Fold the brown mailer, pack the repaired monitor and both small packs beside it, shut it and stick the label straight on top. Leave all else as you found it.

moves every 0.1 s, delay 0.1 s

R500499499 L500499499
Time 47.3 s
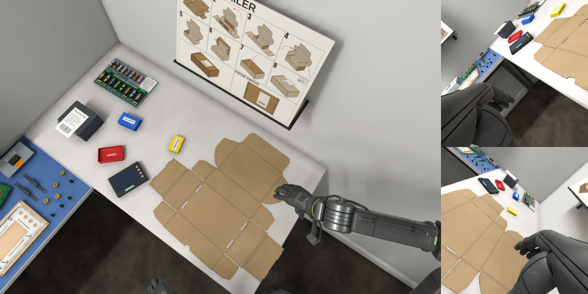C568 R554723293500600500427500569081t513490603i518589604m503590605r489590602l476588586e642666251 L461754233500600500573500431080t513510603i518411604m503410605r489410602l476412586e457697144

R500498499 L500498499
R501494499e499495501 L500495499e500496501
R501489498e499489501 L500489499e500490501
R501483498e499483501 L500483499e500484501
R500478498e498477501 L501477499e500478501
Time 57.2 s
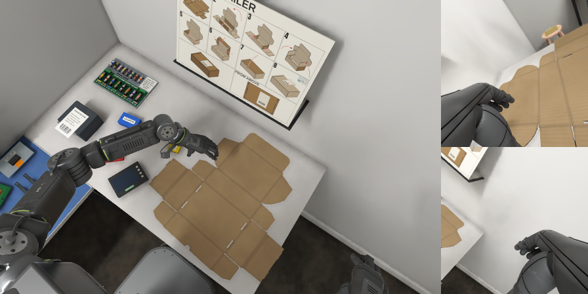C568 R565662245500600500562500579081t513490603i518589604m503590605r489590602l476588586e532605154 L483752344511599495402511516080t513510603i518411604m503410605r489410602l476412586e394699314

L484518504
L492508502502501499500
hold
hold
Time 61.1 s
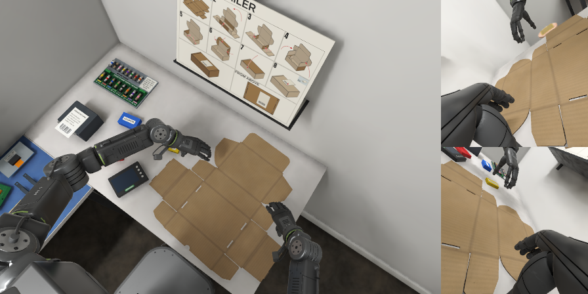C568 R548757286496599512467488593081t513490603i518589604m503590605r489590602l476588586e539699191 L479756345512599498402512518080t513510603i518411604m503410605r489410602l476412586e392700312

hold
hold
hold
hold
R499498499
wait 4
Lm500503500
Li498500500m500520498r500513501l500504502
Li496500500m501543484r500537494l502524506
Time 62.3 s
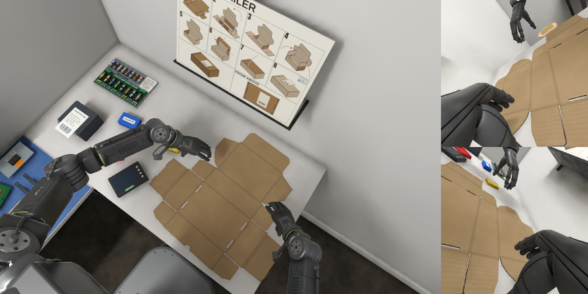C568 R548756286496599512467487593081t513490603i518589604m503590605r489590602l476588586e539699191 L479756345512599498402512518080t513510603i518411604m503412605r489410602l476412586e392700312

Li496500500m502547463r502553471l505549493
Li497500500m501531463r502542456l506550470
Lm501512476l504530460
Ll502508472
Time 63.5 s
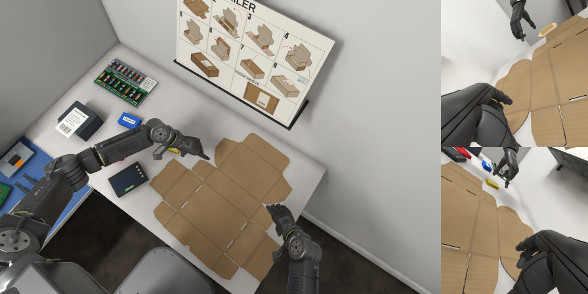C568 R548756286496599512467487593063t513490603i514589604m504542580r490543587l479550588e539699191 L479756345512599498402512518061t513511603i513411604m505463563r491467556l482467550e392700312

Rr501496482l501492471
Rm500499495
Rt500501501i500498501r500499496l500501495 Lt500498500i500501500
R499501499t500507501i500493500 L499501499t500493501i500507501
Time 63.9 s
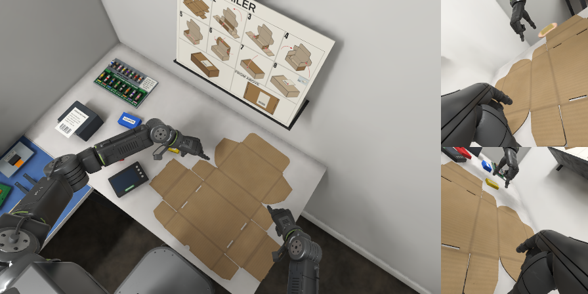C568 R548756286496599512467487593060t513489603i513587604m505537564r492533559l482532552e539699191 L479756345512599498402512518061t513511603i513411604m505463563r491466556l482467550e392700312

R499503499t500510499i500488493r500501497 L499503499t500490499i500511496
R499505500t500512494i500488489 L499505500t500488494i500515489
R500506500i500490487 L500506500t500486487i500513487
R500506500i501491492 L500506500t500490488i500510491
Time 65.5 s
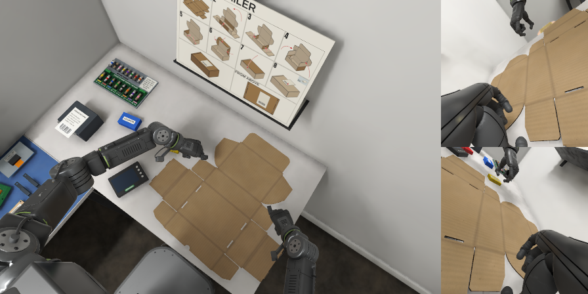C568 R549763287496599512467487593026t513512591i513565591m505537562r492534556l482533550e537701194 L479763346512599498402512518025t513487591i513435591m505463563r491466556l483467550e395702310

R500519504 L504520501
R501537508 L507538503
R500539508 L507539502
R500527504 L504527500
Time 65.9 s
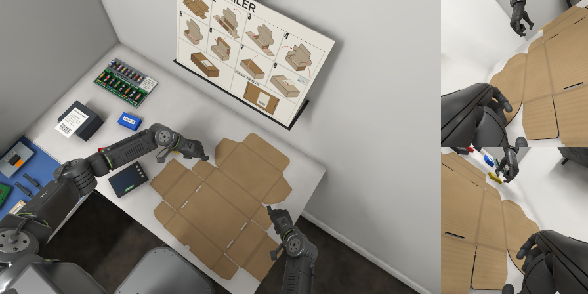C568 R549770289495599512467487593025t513513590i513565591m505537562r492534556l482533550e533704200 L481770346512599497402513518025t513487591i513435591m505463562r491466556l483467550e402704308

R499515501 L501515499
R499509499 L499509498
R499508499 L499508498
R499507499 L499507499
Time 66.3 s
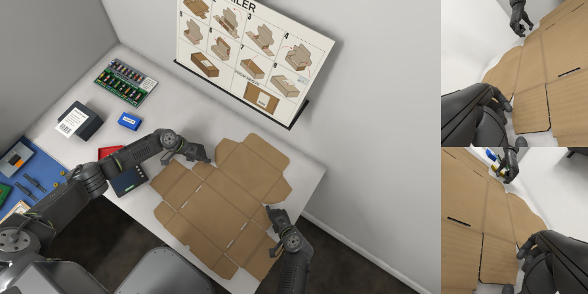C568 R549776289496599512467487593025t513513590i513565591m505537562r492534556l482533550e531706202 L481776346512599498402513518025t513487591i513435591m505463562r491466556l483467550e406705307

R499505500 L500505499
hold
hold
hold
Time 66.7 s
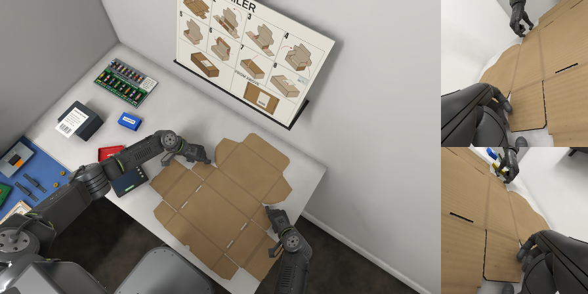C568 R549778289496599512467487593025t513513590i513565591m505537562r492534556l482533550e531706203 L482778346512599498402512518025t513487591i513435591m505463562r491466556l483467550e407705307

R499501499 L499502499
R499503499 L499503500
Rt501499500
L500503499
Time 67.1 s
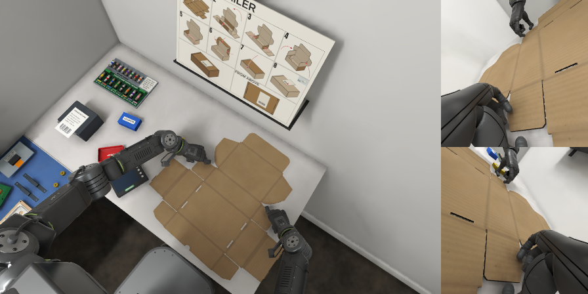C568 R549778289496599512467487594024t513514590i513565591m505537562r492534556l482533550e530706204 L481778346512599498402512518024t513486590i513435591m505463562r491466556l483467550e408705307

Rt502499501
hold
hold
R495502503t502498501 L504502495t499501500
R491502506 L508501492t499502501
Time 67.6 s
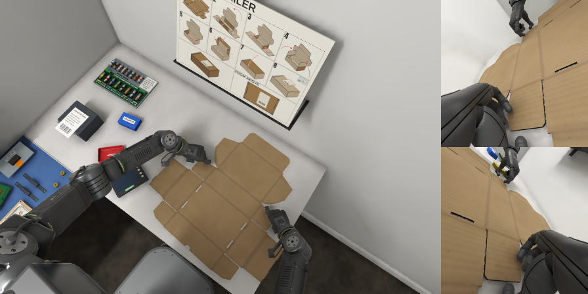C568 R549778289496599511467488594024t513514590i513565591m505537562r492534556l482533550e530706204 L481778346512599498402512518024t514486590i513435591m505463562r491466556l483467550e408705307

R491501506 L508501492
R493501504 Lt501501501
R496497502503500501500 L502497496499500497500
R496492501506500503500 L501492497498500493500
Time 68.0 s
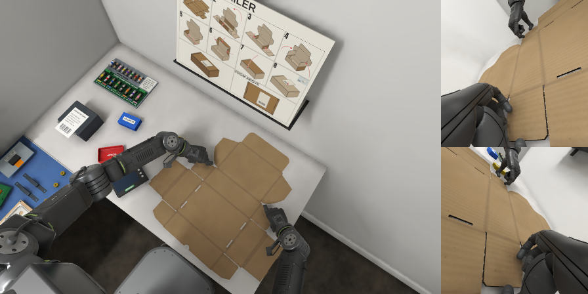C568 R547778291496599511467488594026t513512591i513565591m505537562r492534556l482533550e530706204 L483778345512599498402512518026t511488591i513435591m505463562r491466556l483467550e408705306

R496485501510500504500 L502484496498500489500t503499500
R494478502514500505500t503502500 L503477495498500485500
R492472503517500506500t503503499 L505472493497500483500t504497499
R489470505518500507500t503504498 L507470490496500481500t504496498
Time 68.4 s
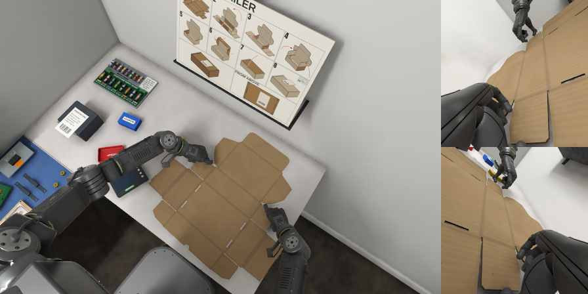C568 R547773292492597522467477592029t512509592i513565591m505537562r492534556l482533550e530708199 L484773345523597496404523518028t511490592i513434591m505463562r491466556l483467550e403707305

R487472508517500507500t504506498 L510472488496500482500t505495498
R485476510515500506500t505506498 L513476487497499484500t506494498
R482482513511500504500t506506498 L516481485498499489500t506495498
R480487515507500503500e496504501 L519487483498500493500t507496499
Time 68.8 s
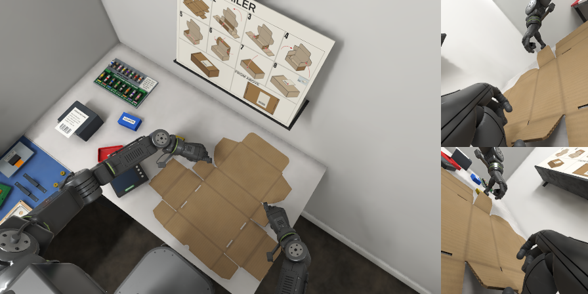C568 R544763294487591538469460586026t512512590i513565591m505537562r492534556l482533550e528710195 L487763342540591493410540517025t511487590i513434591m505463562r491466556l483467550e399709303

R479492517t506503499 L521492483499500495500
R478497518 L521497482
R476503518502500501500t503498501 L521503480499500497500t504503501
R474508519t501495502 L523508478t502506502e512505493
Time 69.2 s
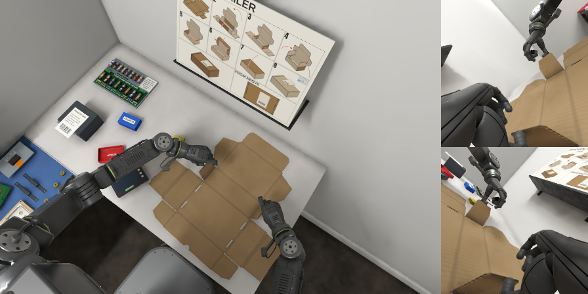C568 R538759299485590542469456584018t517520588i513565591m505537562r492534556l482533550e527710197 L493759337544589492412545516018t517480588i513434591m505463562r491466556l483467550e400711301

R473509521500501500500t499494502 L526509478500500501500t500506502
R473508521496501498500t498496502 L526508478501500505500t499504501
R474511520492500497500t497497501 L525511478502500509500t498503501
R476516519488500496500t497498501 L523516480502499512500t498502500
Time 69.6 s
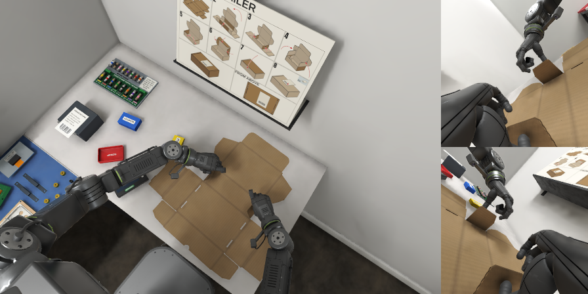C568 R529763306486590540470457585025t516513590i513565591m505537562r492534556l482533550e524711203 L501763330542591492411543516026t517488590i513434591m505463562r491466556l483467550e405711300

R479521517486500495500t497499500 L520521483503500514500t498500500
R483524515486500494500t498500500 L517524486503500515500t498499500
R487525511488500495500 L513524489503500513500
R491523507491500496500t500501500 L509522492502500510500
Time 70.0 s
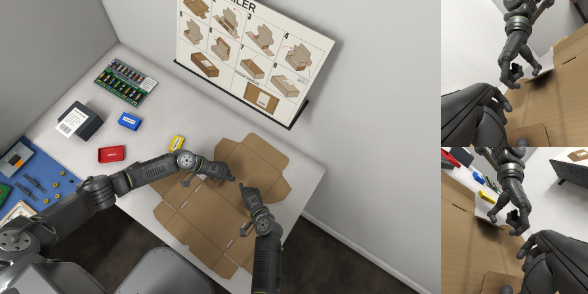C568 R523770311490596526468472590026t513512591i513565591m505537562r492534556l482533550e523710212 L508770325528596495406528517026t514488591i513434591m505463562r491466556l483467550e414710300

R494516503494500497500 L505516494t501499500
Ri500502500 L504508494501500503500
Rt501500500i500505500 Li499496500
R495502502500499499500i499506500 L503502495i499494500
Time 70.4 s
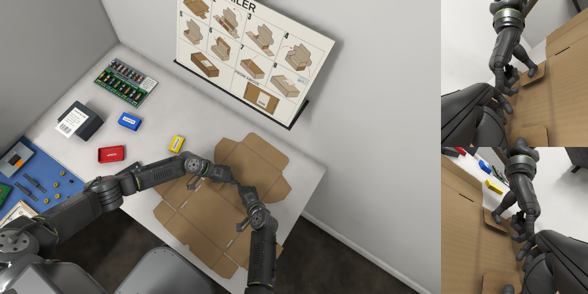C568 R523774312492598520468478592023t512514590i514561591m505537562r492534556l482533550e521709216 L508775324522598496404522517023t513487590i514439591m505463562r491466556l483467550e417709299

R499491499504499501500t503499501i499507500 L500491498500501496500
R504479495509499503500 L494478503499501491500i499493500
R511469488512499504500t503499501i499507500 L486469509499501487500t502500500i499493500
R519466480513499504500 L477466515499501487500
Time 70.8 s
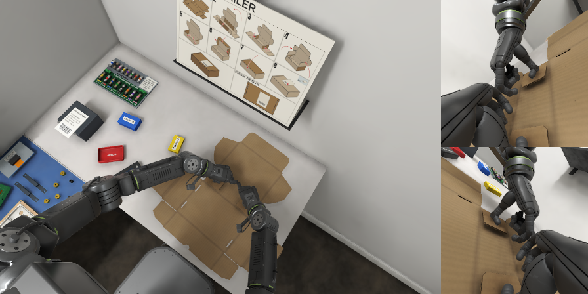C568 R523771312490596525468473591026t514513591i513567591m505537562r492534556l482533550e523710210 L508771325527596495405527516026t515487590i513433591m505463562r491466556l483467550e412710300

R523472476510500503500t501500500i500499500e515498469 L473473518499501490500i500501500
R525481477t499500500i500497500 L473481520t499500500i500503500
R523490481t498501500 L477490519t498500500
R519495481i500498500 L477495515i500502500
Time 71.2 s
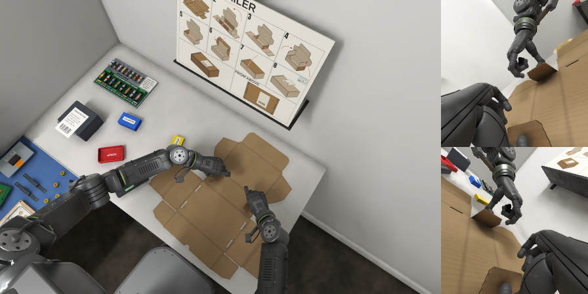C568 R530763305487593535469463588026t515513591i513567591m505537562r492534556l482533550e527709201 L500763331536593494409537517026t515487590i513433592m505463562r491466556l483467550e404710301

R508489469498500499500 L468489502500500502500
R497480454495499498500 L455481489501500505500e445492507
R487482440493499497500 L443482476501500508500
R482490431492500497500 L436491468501500509500
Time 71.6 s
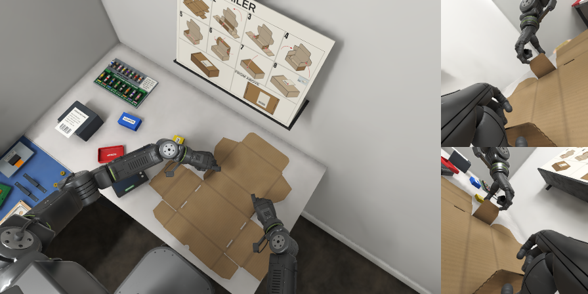C568 R533759295489594532469466589025t514513591i513566592m505537562r492534556l482533550e533706188 L489760332534594494407534517025t514487590i513434592m505463562r491466556l483467550e389708303

R479501428491500497500 L433501465501500509500
R478507428491500497500 L434507464501500509500
R475515430491499497500 L436514462501501509500
R471521432491499498500 L439521460501501509500
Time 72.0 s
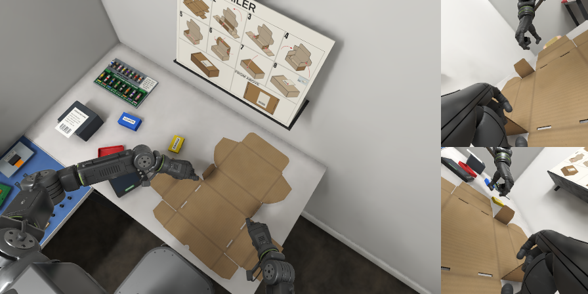C568 R527760272493597523468476591025t514513591i513566592m505537562r492534556l482533550e535700168 L468760321524597497404524517025t514487590i513434592m505463562r491466556l483467550e367703301

R468527435491499498500 L442528457501501509500
R468530441491500498500 L448530458501500509500
R476523458 L463523468500500507500
R486513476496500499500
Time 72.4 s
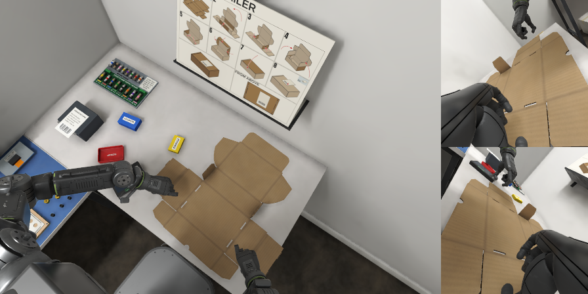C568 R517768251495599514467485593025t514513591i513566592m505537562r492534556l482533550e532697157 L449768309514599498403514517025t514487590i513434592m505463562r491466556l483467550e355699296

hold
hold
hold
hold
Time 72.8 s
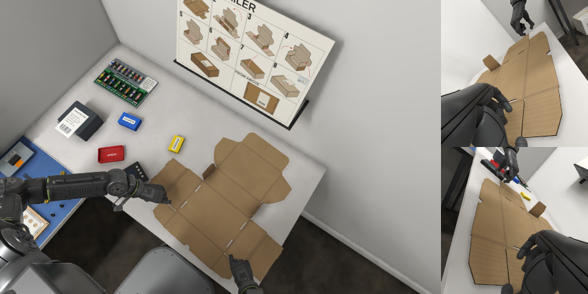C568 R515771248496599511467488594025t514513591i513566592m505537562r492534556l482533550e531697155 L446770306512599498402512517025t514487590i513434592m505463562r491466556l483467550e354698295

R499507503 L501508500
R498515505 L502515501
R499518506 L502518501
R499515504 L501515501
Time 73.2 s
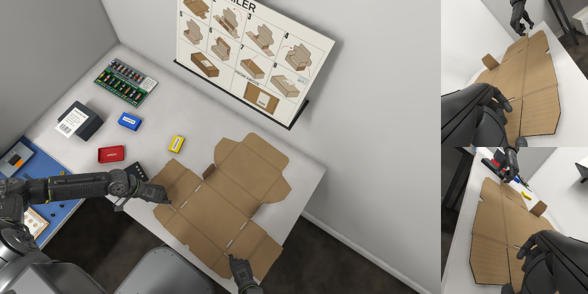C568 R514773249496599511467488594025t514513591i513566592m505537562r492534556l482533550e530699157 L447773306512599497402512517025t514487590i513434592m505463562r491466556l483467550e356700295

R499512501 L500512500
R498510499 L501510498
R495507502 L504507496
R492504506 L508503493
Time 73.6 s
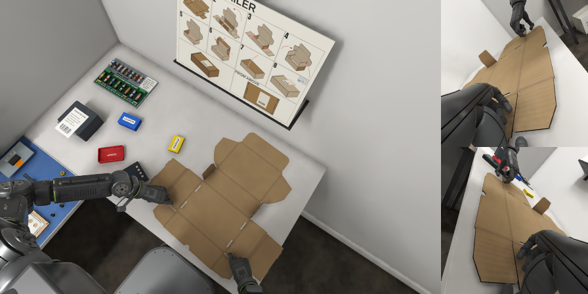C568 R514778249496599511467488594025t514513591i513566592m505537562r492534556l482533550e529701159 L447778306512599497402512517025t514487590i513434592m505463562r491466556l483467550e358702294

R493502506 L507501493
R495501504t501500500 L505501495500500499500
R497497502503499501500t501501500 L502497497500500497500
R496492502506499502500 L502492498499500494500
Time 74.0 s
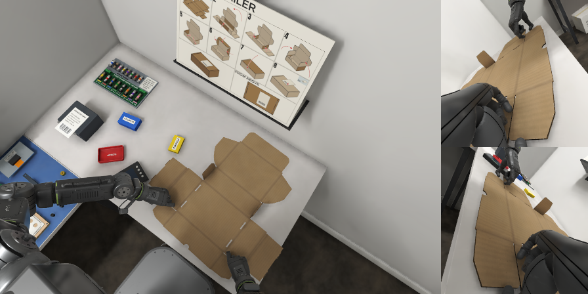C568 R513778251496599511467488594027t512512591i513566592m505537562r492534556l482533550e528702160 L449778305512599498402512518026t512488591i513434592m505463562r491466556l483467550e358703294

R496485502511500504500t502502500 L502484497498500489500
R494478502514500506500t503503499 L503477496497500486500
R492473503517500507500e513482493 L505473493497500483500t503497499
R490470505518501507500t505505498e505489491 L507471491497499481500t505496499
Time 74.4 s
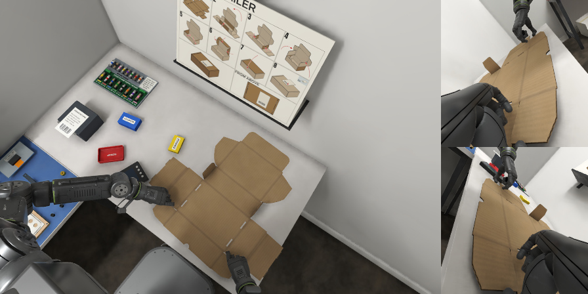C568 R512773251492597522466476591028t510510592i513566592m505537562r492534556l482533550e532697158 L449773304523597496404523518028t510490591i513434592m505463562r491466556l483467550e355700293

R488473508517501506500t506506498e492500488 L510473489497499482500t506495498
R486477510514501506500t506506498 L513476487497499484500t507494498
R483481513510501504500t507506498 L516481485497499489500t507494498
R481486516507501503500t507505498 L519487483498500493500t508495499
